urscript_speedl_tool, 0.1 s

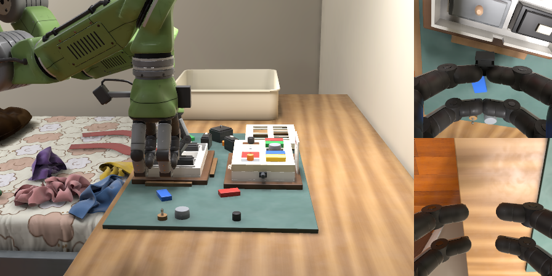R -79 281 814, 0 100 0, 8 0 100, 24, tips 18 -20 130, 18 20 130, -18 20 131, -18 -20 131. L -96 360 1125, 4 97 -25, 99 0 15, 3, tips 18 10 131, 18 -9 131, -18 -6 130, -18 6 130. Base. Camera 430, 0 27 96, 100 2 0

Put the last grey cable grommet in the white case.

speedl(in_tool([0.000, 0.000, 0.000, 0.00, 0.00, 0.00]), a=5) # right
rq_move(207) # right
set_thumb([0.000, 0.000, 0.000]) # right
set_index([0.000, 0.000, 0.000]) # right
set_middle([0.000, 0.000, 0.000]) # right
set_ring([0.000, 0.000, 0.000]) # right
speedl(in_tool([0.015, 0.010, 0.051, 0.10, -0.07, 0.42]), a=5) # left
rq_move(255) # left
set_thumb([0.000, 0.000, 0.000]) # left
set_index([0.000, 0.000, 0.000]) # left
set_middle([0.000, 0.000, 0.000]) # left
set_ring([0.000, 0.000, 0.000]) # left
set_base([0.000, 0.000, 0.00])
